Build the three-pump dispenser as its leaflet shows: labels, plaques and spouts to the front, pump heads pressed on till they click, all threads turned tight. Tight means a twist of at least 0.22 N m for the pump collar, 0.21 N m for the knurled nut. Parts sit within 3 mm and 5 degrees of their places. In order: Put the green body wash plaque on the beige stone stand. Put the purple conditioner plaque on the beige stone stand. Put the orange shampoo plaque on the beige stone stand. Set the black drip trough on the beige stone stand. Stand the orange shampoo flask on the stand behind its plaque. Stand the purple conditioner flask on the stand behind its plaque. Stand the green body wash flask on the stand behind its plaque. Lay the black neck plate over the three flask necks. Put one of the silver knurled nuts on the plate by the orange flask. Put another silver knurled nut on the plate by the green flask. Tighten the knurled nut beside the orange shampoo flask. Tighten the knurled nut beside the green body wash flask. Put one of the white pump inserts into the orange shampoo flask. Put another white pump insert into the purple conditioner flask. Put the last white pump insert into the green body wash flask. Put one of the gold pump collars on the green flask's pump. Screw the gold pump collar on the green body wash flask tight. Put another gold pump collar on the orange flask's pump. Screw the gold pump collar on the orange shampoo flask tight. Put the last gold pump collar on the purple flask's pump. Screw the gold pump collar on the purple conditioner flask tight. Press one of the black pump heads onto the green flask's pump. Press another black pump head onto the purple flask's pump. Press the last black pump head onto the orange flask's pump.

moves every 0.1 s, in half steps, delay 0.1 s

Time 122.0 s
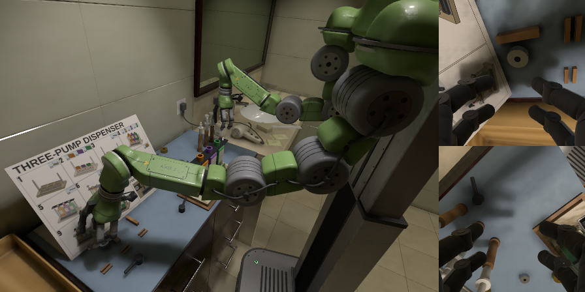C531 R513614492500600500539500408059t518462646i518538646m482538646r482462647e578577458 L423640351461591484569517430039t519528647i518473647m482473647r482528647e524586355

hold
hold
hold
L501498501
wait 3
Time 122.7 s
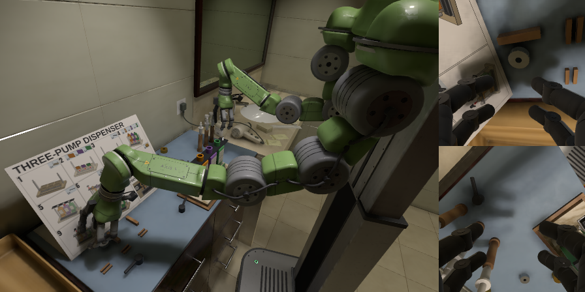C531 R513614492500600500539500408059t518462646i518538646m482538646r482462647e578577458 L423640351461591484569517430039t519527647i518473647m482473647r482528647e524586355

L504526502
L507550502
L506552500
L503540500
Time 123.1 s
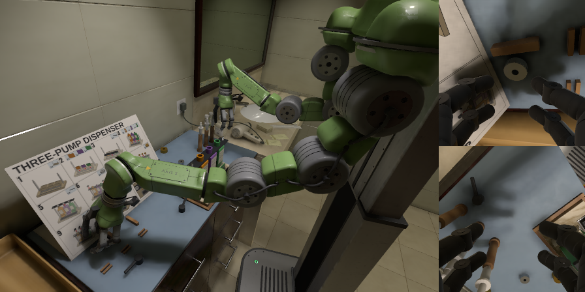C531 R513614492500600500539500408059t518462646i518538646m482538646r482462647e578577458 L423647351461591484570517430039t519527647i518473647m482473647r482528647e525587355

L503522500
L503506500
hold
Lt500501501
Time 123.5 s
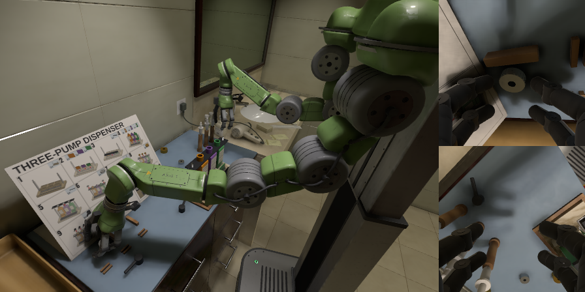C531 R513614492500600500539500408059t518462646i518538646m482538646r482462647e578577458 L424651351461591483569517430038t518527646i518473647m482473647r482528647e524588355

Lt500498501i500503500m500503500r500496500
Lt500493501i500509500m500505500r500491500
Lt500490500i500505500m500505500r500494500
Lt500494500i500505500m500505500r500494500
Lt500494500i500501500m500505500r500495500
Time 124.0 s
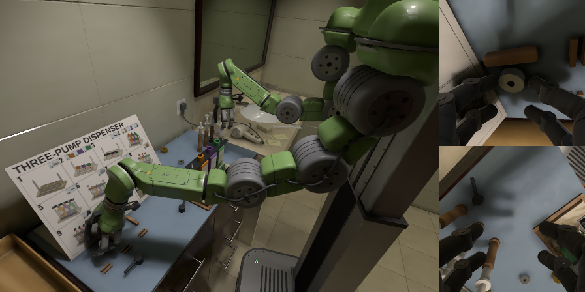C531 R513614492500600500539500408059t518462646i518538646m482538646r482462647e578577458 L424651351462591483569517430029t518523647i518478647m482477647r482522647e524588355

Lt500498500m500502500r500499500
Lt500494498i500508498m500506498r500494498
Lt501488495i500517494m500514494r500485494
Lt501482492i500525489m500522490r500477489
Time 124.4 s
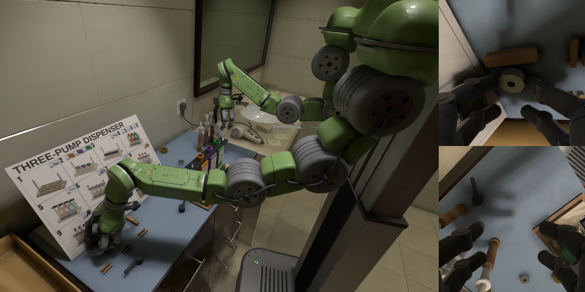C531 R513614492500600500539500408059t518462646i518538646m482538646r482462647e578577458 L424651351461591483569517430025t518520647i518479647m482481646r482518647e524588355

hold
L501498501t500482493i500525490m500511495r500489495
L507470505500504500500m500510496
L512440510500510500500t500485495i500521492m500507498r500493498
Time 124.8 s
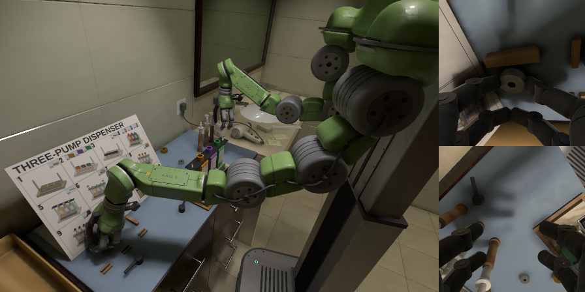C531 R513614492500600500539500408059t518462646i518538646m482538646r482462647e578577458 L423651351461591484569517430021t518518646i518481646m482493641r482505641e524588355

L530422530500518500500t500490497i500516494m500504499r500496499
L549420548500524497500t500493498i500514495m500502500r500498500
L564428561500526497500t500495498i500512495m500500501r500500501
L568438568500526497500t500496499i500509497m500498501r500502501
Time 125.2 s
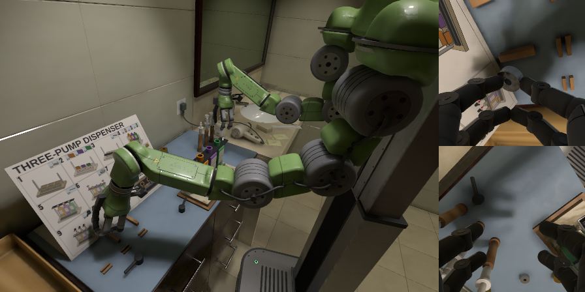C531 R513614492500600500539500408059t518462646i518538646m482538646r482462647e578577458 L429637358460591488560516422015t518515646i518483646m482493642r482505642e531588356

L569444570500526497500t500498499i500507497m500496501r500504501
L567444571500526497500t500499499i500505498m500495501r500505501
L567444571500526497500t500499500i500503499m500494502r500506502
L570444571501526499500m500495502
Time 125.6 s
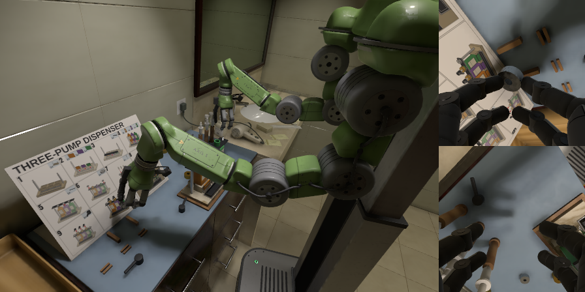C531 R513614492500600500539500408059t518462646i518538646m482538646r482462647e578577458 L443624373460591496545516412017t518516646i518483646m482489644r482509644e541589359

L572446570501528499500t500497499i500504498m500499500r500501500
L570446571501528499500i500504499
L570446571501526499500t500498499i500502499m500499500r500501500
L570448571501526501500i500503499
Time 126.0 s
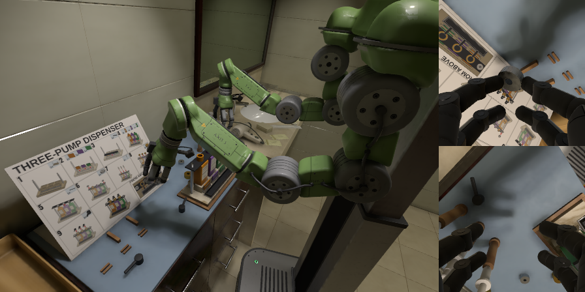C531 R513614492500600500539500408059t518462646i518538646m482538646r482462647e578577458 L458613388460591504526516405017t518516646i518483646m482486645r482512645e549588361

L572452573501526501500t500497499i500506498m500502500r500499500
L570464571501526501500t500495499i500508498m500504499r500496499
L557496556501524501500t500495498i500508497m500505498r500495498
L539526537500518500500t500494498m500504499r500496499
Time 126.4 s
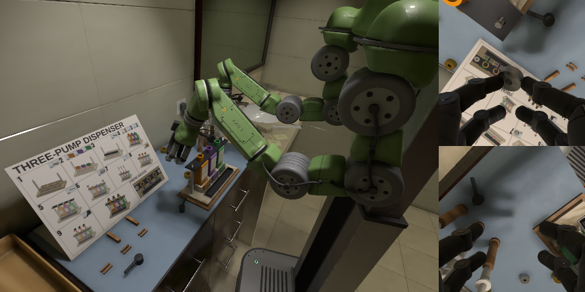C531 R513614492500600500539500408059t518462646i518538646m482538646r482462647e578577458 L471604402459591511510517402017t518516646i518483646m482486645r482512645e556585363

L519524518500510500500t500496499i500506498m500500501r500500501
L507508505t500498500i500505499m500497502r500503502
Li500504499
Lt500499500i500503499m500497501r500503501
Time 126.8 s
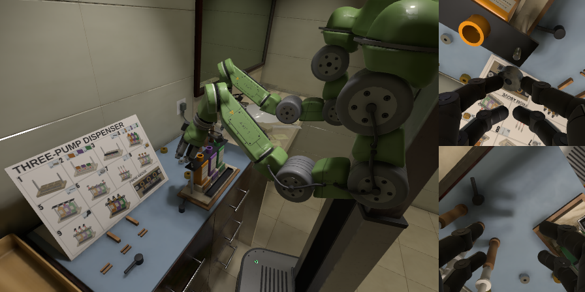C531 R513614492500600500539500408059t518462646i518538646m482538646r482462647e578577458 L478607410460590515499516401016t518515646i518483647m482489645r482510645e559588363

Lm500497501r500503501
Li500502499
L503500497m500498500r500502500
hold
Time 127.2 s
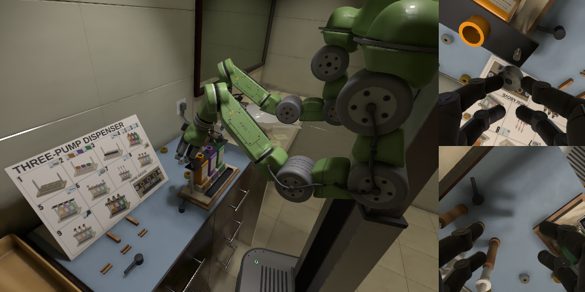C531 R513614492500600500539500408059t518462646i518538646m482538646r482462647e578577458 L478607410460590516499517401017t518516647i518483647m482485646r482513646e559588363

L503498497m500499500r500501500
Li500501499
Lt500499499m500499500
L501498499r500501500
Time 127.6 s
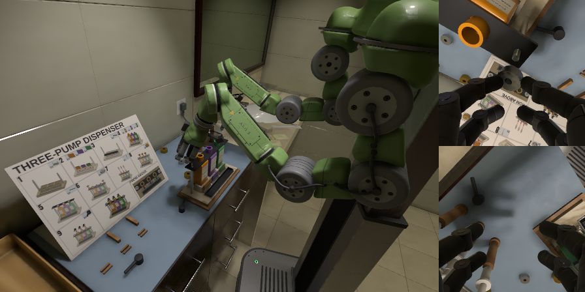C531 R513614492500600500539500408059t518462646i518538646m482538646r482462647e578577458 L478607409460590516499517401017t518516647i518483646m482484646r482514646e559588362

L510496496i500502500
L526492496499500501500
L529496496497500503500t500502501i500500501m500499501r500503501
L517506495
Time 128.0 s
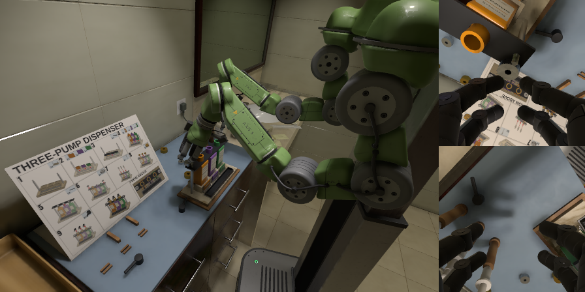C531 R513614492500600500539500408059t518462646i518538646m482538646r482462647e578577458 L481606409460590515499516401015t518515646i518484646m482483646r482515646e561588362

L506516497i500499500
L500518500
L500516500
L501516499
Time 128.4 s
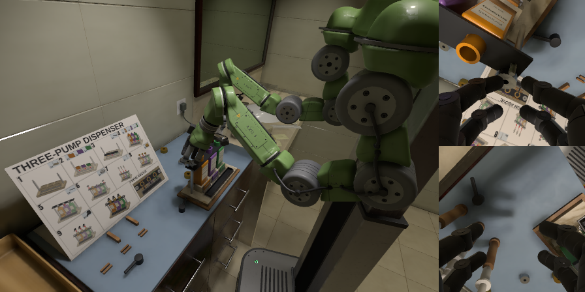C531 R513614492500600500539500408059t518462646i518538646m482538646r482462647e578577458 L482610409459590514499515401018t518517647i518483646m482482647r482517647e563589361

L503512497
L503504497
hold
hold
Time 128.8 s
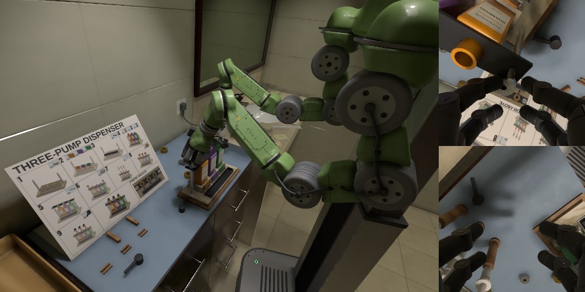C531 R513614492500600500539500408059t518462646i518538646m482538646r482462647e578577458 L482612409459590514499515401019t518517647i518482646m482482647r482517647e564590360

hold
hold
hold
L500500497
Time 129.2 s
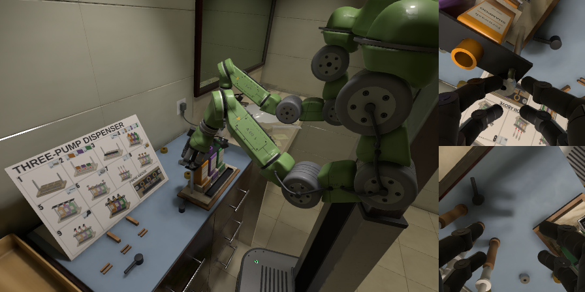C531 R513614492500600500539500408059t518462646i518538646m482538646r482462647e578577458 L482612409459590514499515401019t518517647i518482646m482482647r482517647e564590360

L502498496i500501501
L502498496
L500496497i500502500
hold
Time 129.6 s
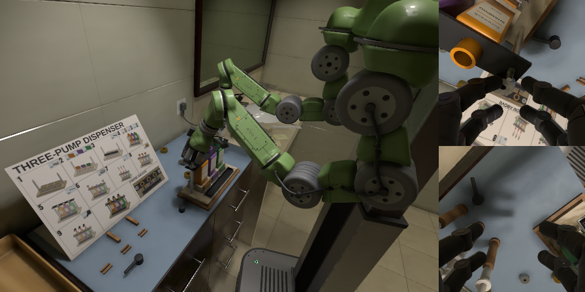C531 R513614492500600500539500408059t518462646i518538646m482538646r482462647e578577458 L482611408459590514499515401019t518517647i518482647m482482647r482517647e564590360

L501494499
L503490497500498500500
L503482500503492494500
L501476501506482489500i500499500
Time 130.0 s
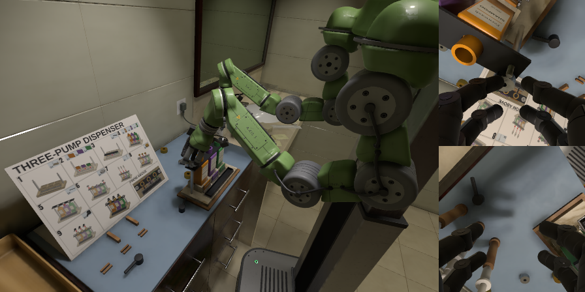C531 R513614492500600500539500408059t518462646i518538646m482538646r482462647e578577458 L482610408460590514500515401017t518517647i518484647m482482647r482517647e564589360

L500482503508468482500
L500490506510456475500
L498494507508450473500
L497494506505448473500
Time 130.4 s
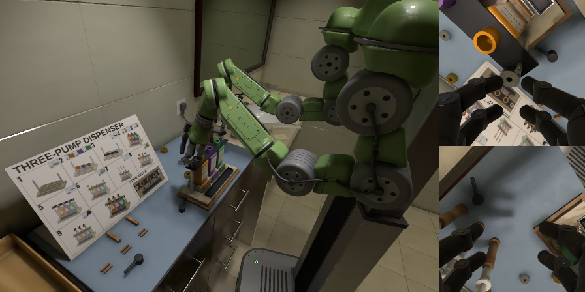C531 R513614492500600500539500408059t518462646i518538646m482538646r482462647e578577458 L482607409469594511524519405018t518517647i518483647m482482647r482517647e559583363

L500496506505446473500e462464524
L500496506504446475500
L500496506500446476500
L500496506498448477500e464466522
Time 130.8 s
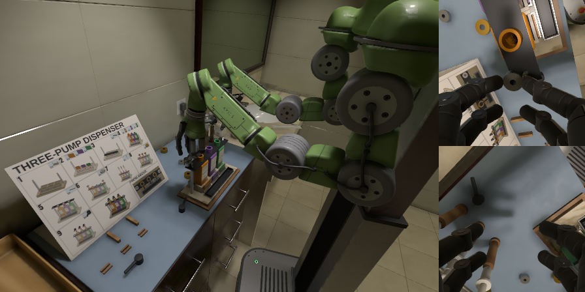C531 R513614492500600500539500408059t518462646i518538646m482538646r482462647e578577458 L482607411487599505566512426018t518517647i518483647m482482647r482517647e551574368

L498500504498452480500
L498504504496460484500
L501502501498476491500
hold
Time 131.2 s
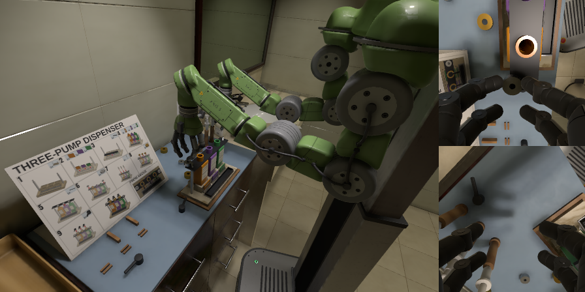C531 R513614492500600500539500408059t518462646i518538646m482538646r482462647e578577458 L481607412500600500587500451018t518517647i518483647m482482647r482517647e544567372

L503498497
hold
L501502499t500502500i500498500m500498500r500502500
L500516497t500503500i500497500r500503500
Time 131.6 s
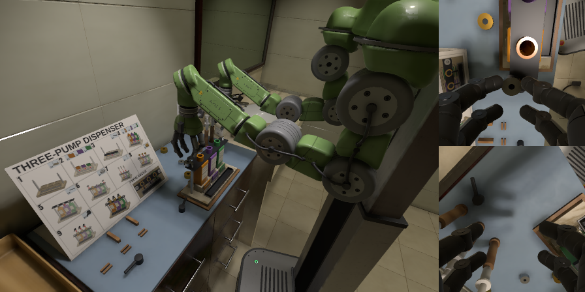C531 R513614492500600500539500408059t518462646i518538646m482538646r482462647e578577458 L482607412500600500588500453018t518517647i518483647m482482647r482517647e544566372

L502528496
L502530496
L503524497
L503520497
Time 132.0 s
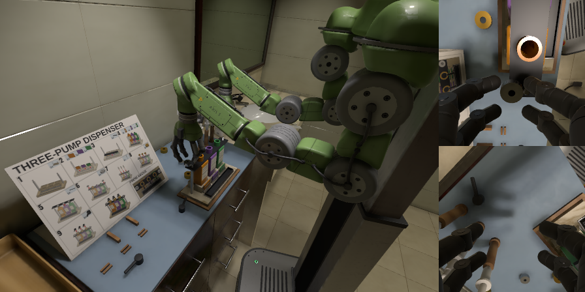C531 R513614492500600500539500408059t518462646i518538646m482538646r482462647e578577458 L481613412500600500588500452024t518520647i518480647m482481647r482520647e545569372

L501518499
L501510499
hold
hold
